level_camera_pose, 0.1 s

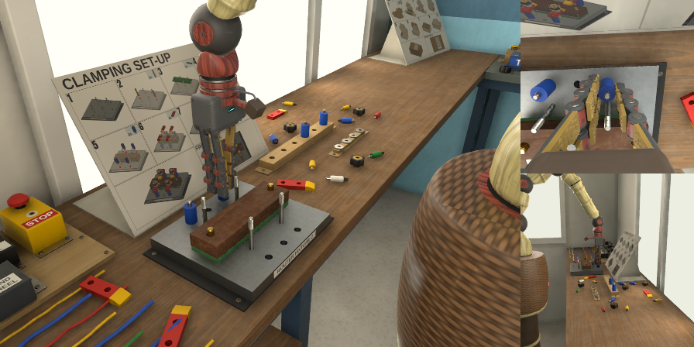R -73 396 681, -1 100 0, 58 1 81, 20. Base. Camera 460, 0 49 87, 100 1 0
R482599420499600500558501581020 B500500500

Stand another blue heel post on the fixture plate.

R482600420500600500558500581010
